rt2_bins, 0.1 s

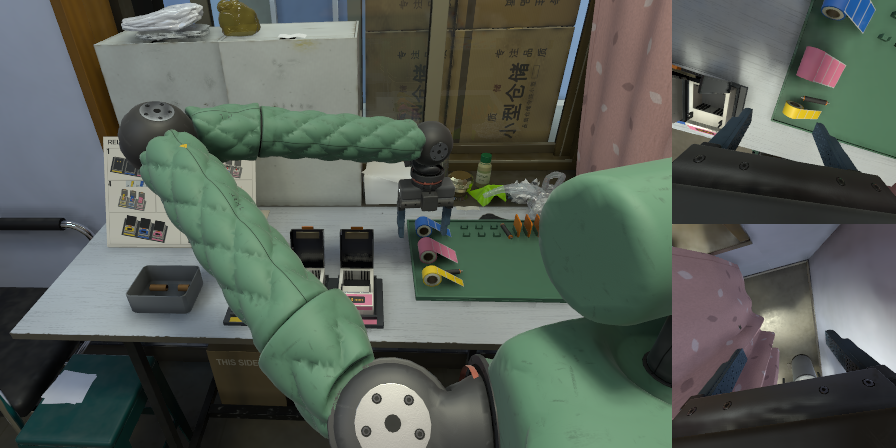R 755 -520 277, 0 0 -100, 0 -100 0, 110. L 623 147 146, 0 1 -100, 11 -99 -1, 85. Base. Camera -219 263 726, 83 8 -56, 6 -100 -4

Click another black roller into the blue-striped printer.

0 128 128 128 128 128 128 0 130 118 116 128 128 128 58 128 128 128
